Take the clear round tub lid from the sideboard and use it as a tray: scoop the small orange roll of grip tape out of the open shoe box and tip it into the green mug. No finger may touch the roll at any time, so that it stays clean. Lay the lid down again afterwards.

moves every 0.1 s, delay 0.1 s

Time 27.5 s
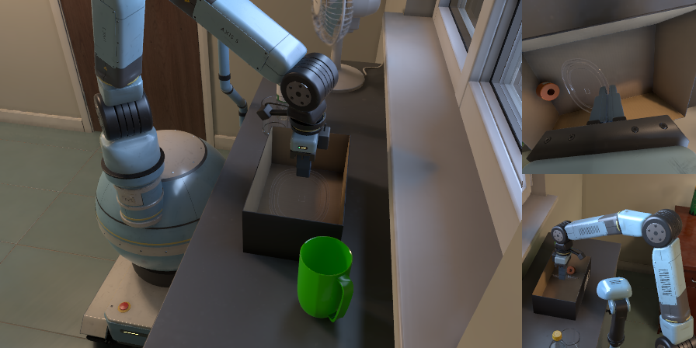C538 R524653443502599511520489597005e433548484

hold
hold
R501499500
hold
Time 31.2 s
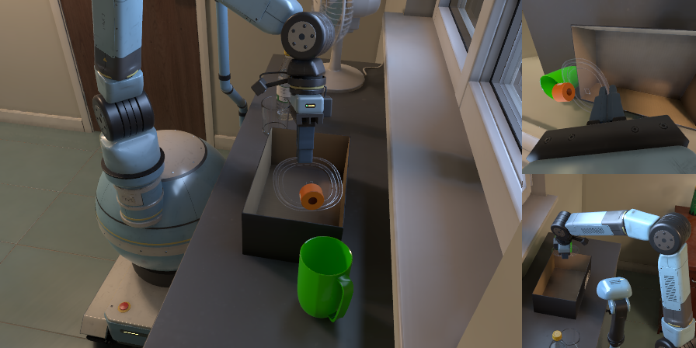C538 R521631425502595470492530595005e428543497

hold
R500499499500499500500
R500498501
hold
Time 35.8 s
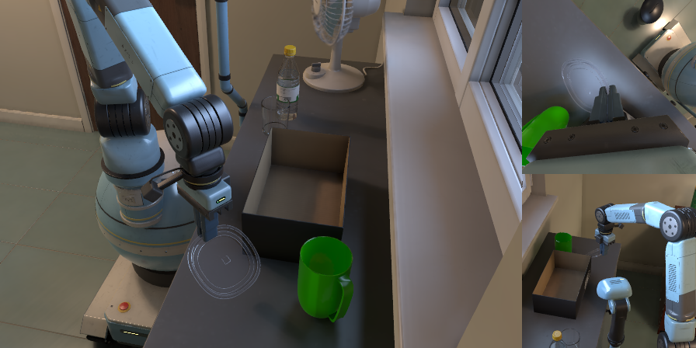C538 R476655395500600500434500575005e415548475

R500531500
R500526501
R500525500
R500523500
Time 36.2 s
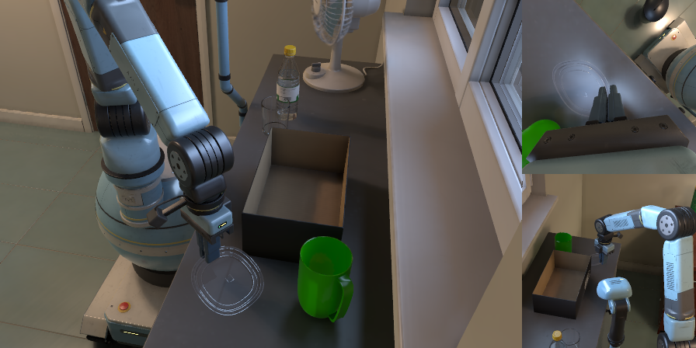C538 R476667395500600499434501575008e417551469

R500521501
R500512501
hold
hold
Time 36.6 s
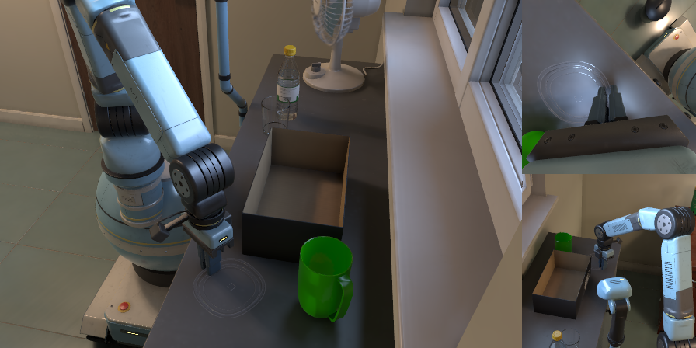C538 R476673395500600499434501575009e417552466

R500499501500500500518
hold
hold
hold
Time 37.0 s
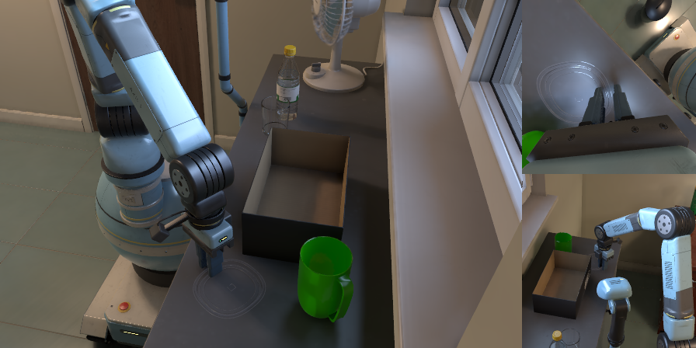C538 R476673395500600499434501575027e417552466

R500497500500500500540
R500488500500500500540
R500477501500500500535
R500466501
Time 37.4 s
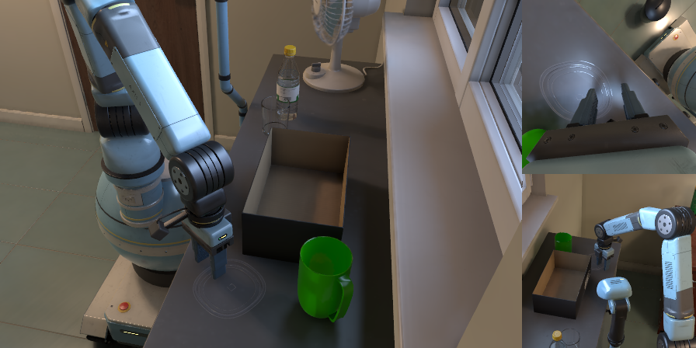C538 R476669395500600499434501575053e417551469

R500458500
R500455500
R500454501
R500455501
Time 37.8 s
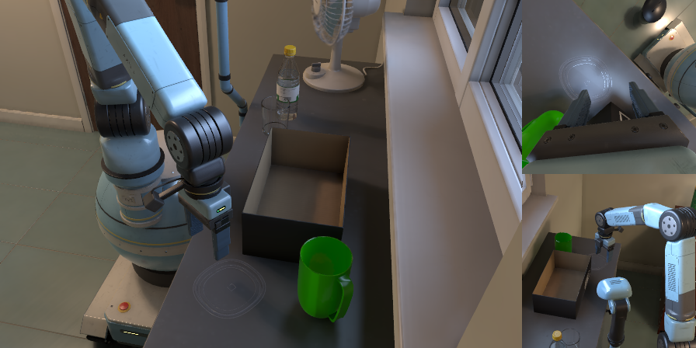C538 R476651395500600499434501575070e415547476

R500456501
R501464500
R500473500
R500486500
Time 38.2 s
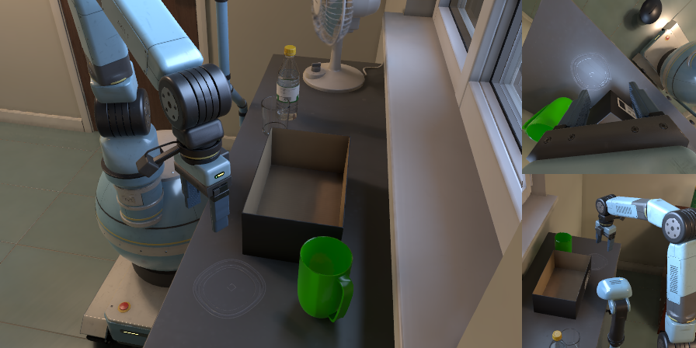C538 R476636395500600499434501575070e414545481

hold
R500499501
hold
hold
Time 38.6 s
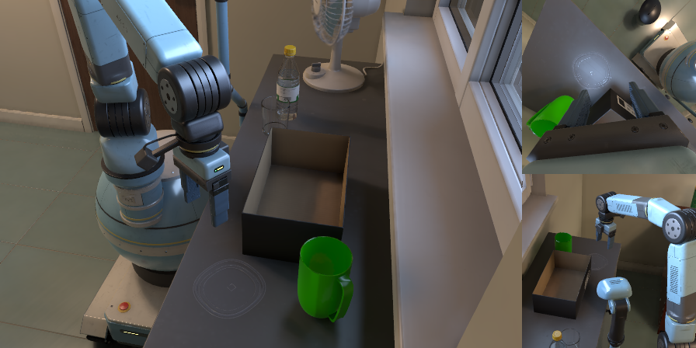C538 R476635395500600499434501575070e413545482

hold
hold
hold
hold
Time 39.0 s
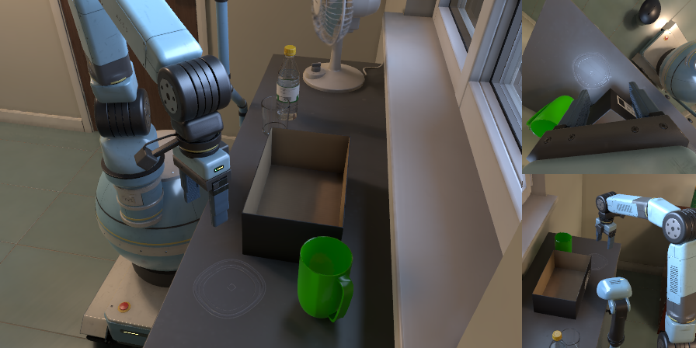C538 R476635395500600499434501575070e413545482

hold
hold
hold
hold
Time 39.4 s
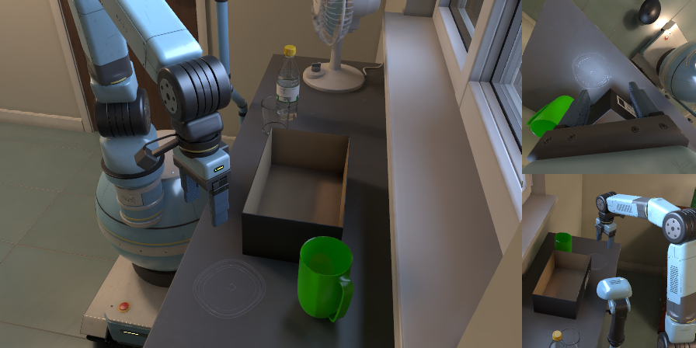C538 R476635395500600499434501575070e413545482

done
